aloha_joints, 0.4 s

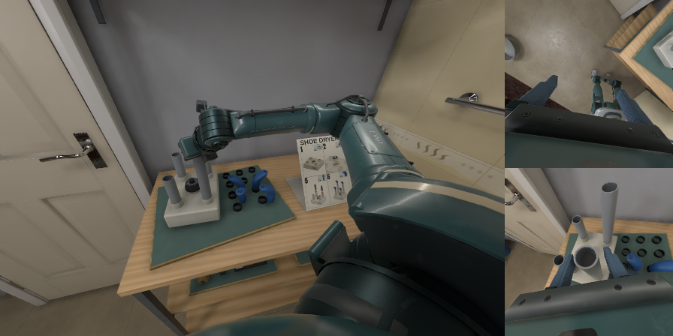R joints 101 56 -95 122 49 -74 -104, 538 -220 287, 77 -5 -64, -6 -100 -1, 53. L joints -23 143 40 73 136 -106 20, 436 323 496, 0 0 -100, 0 -100 0, 110. Torso joints 466. Base. Head -41 36. Camera 96 -58 548, 61 -53 -58, -66 -75 0
[-0.393, 2.497, 0.698, 1.283, 2.369, -1.844, 0.341, 1.00, 1.771, 0.980, -1.661, 2.129, 0.860, -1.295, -1.808, 0.48, 0.466, 0.000, 0.000, 0.000, -0.716, 0.622]

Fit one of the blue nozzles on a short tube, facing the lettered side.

[-0.394, 2.497, 0.698, 1.283, 2.369, -1.844, 0.342, 1.00, 1.863, 1.042, -1.594, 2.273, 0.964, -1.433, -1.787, 0.48, 0.466, 0.000, 0.000, 0.000, -0.715, 0.622]
